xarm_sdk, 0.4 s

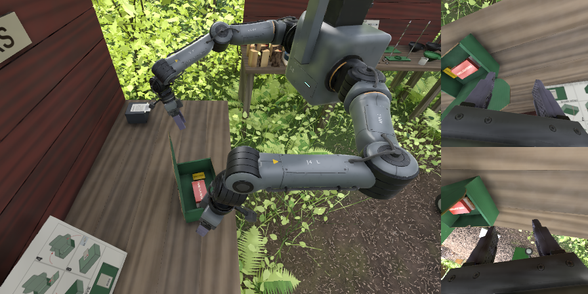R 590 -86 189, -33 31 -89, -10 -95 -29, 62. L 567 434 227, 26 -14 -96, 65 76 6, 68. Base. Camera 612 731 855, -18 -68 -72, -97 23 2
right.set_servo_cartesian([589.8, -86.4, 188.9, -162.2, 20.0, 0.2])
right.set_gripper_position(564)
left.set_servo_cartesian([567.3, 433.7, 226.5, 176.2, 16.6, 138.3])
left.set_gripper_position(614)
base.move(0.0, 0.0, 0.0)

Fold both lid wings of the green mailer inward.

right.set_servo_cartesian([608.3, -64.3, 191.8, -162.9, 30.5, -25.9])
right.set_gripper_position(509)
left.set_servo_cartesian([593.2, 417.7, 228.7, 177.9, 15.8, 123.1])
left.set_gripper_position(573)
base.move(0.0, 0.1, 0.0)
